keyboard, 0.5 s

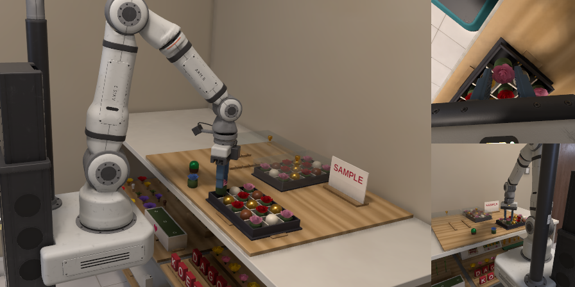R 52 542 1297, 0 100 0, 29 0 96, 35. Base. Camera 1404, 2 31 95, 100 -6 0

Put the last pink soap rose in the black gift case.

> f24 x4
